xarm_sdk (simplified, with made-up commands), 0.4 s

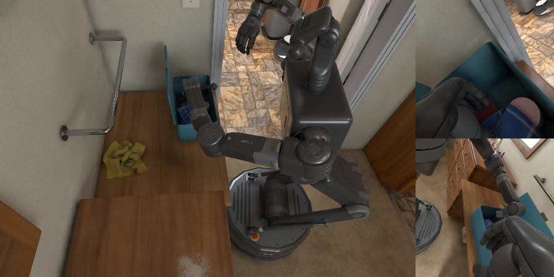R 227 -388 297, 0 1 -100, 40 91 1, 32, tips 15 23 124, 21 70 125, 4 71 125, -12 71 121, -28 73 109. L 469 -283 59, 2 -6 -100, -21 98 -6, 37, tips 15 -21 124, 21 -72 125, 4 -72 125, -13 -73 121, -28 -75 109. Base. Camera 337 673 1021, 3 -60 -80, -100 -9 3
right.set_servo_cartesian([227.2, -387.7, 296.9, 179.6, 0.1, 156.1])
right.set_gripper_position(285)
right.move_thumb(15.0, 23.4, 124.4)
right.move_index(21.2, 70.4, 125.2)
right.move_middle(3.8, 70.8, 125.0)
right.move_ring(-12.2, 71.1, 121.2)
right.move_little(-27.9, 72.5, 109.3)
left.set_servo_cartesian([469.0, -282.8, 59.1, -176.7, 0.2, -167.6])
left.set_gripper_position(324)
left.move_thumb(15.1, -20.8, 124.1)
left.move_index(21.2, -72.3, 125.3)
left.move_middle(4.0, -72.4, 124.9)
left.move_ring(-12.6, -73.2, 121.4)
left.move_little(-27.7, -74.7, 108.9)
base.move(0.0, 0.0, 0.0)

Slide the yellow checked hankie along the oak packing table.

right.set_servo_cartesian([227.3, -387.5, 297.0, 179.6, 0.0, 156.1])
right.set_gripper_position(284)
right.move_thumb(14.8, 22.8, 124.0)
right.move_index(21.2, 70.9, 124.8)
right.move_middle(3.8, 71.7, 125.2)
right.move_little(-28.1, 72.9, 109.4)
left.set_servo_cartesian([473.4, -300.8, 59.2, -172.4, 1.6, -167.6])
left.set_gripper_position(326)
left.move_thumb(15.1, -20.9, 124.2)
left.move_index(21.1, -72.7, 125.8)
left.move_middle(4.1, -72.5, 124.8)
left.move_ring(-12.6, -73.2, 121.3)
left.move_little(-27.5, -74.4, 108.8)
